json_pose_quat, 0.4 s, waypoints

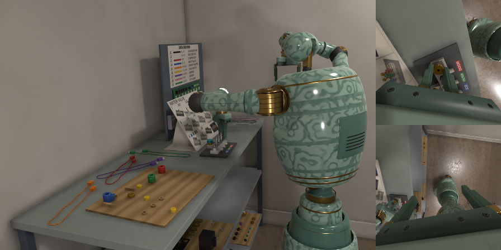R 408 -237 332, 0 0 -100, -57 -82 0, 110. L 509 147 66, 0 -2 -100, -100 -1 0, 24. Base. Camera -853 1180 537, 83 -50 -23, -53 -85 -6
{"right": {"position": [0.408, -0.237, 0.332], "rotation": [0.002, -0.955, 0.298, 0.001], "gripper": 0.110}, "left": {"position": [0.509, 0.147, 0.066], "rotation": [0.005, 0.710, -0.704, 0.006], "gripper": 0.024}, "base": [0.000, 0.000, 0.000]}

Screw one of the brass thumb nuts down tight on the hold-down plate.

{"right": {"position": [0.408, -0.236, 0.332]}, "left": {"position": [0.509, 0.148, 0.066], "rotation": [0.002, 0.752, -0.659, 0.006], "gripper": 0.039}}
